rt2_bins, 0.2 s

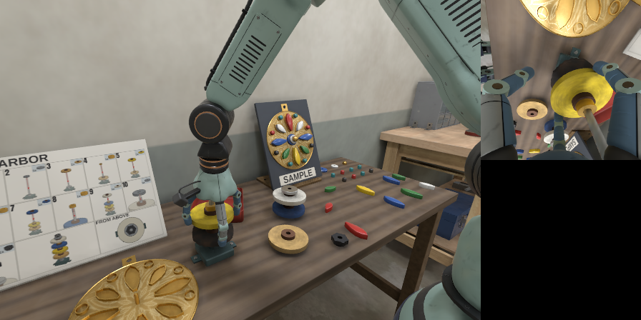R 375 245 120, 14 -3 -99, 97 -18 14, 107, tips 0 -55 149, 59 29 147, -58 28 147. Base. Camera -69 425 440, 82 -46 -33, -49 -87 -1

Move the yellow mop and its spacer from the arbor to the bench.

0 131 128 144 125 110 128 91 128 128 128 128 128 128 128 128 128 128 128 128
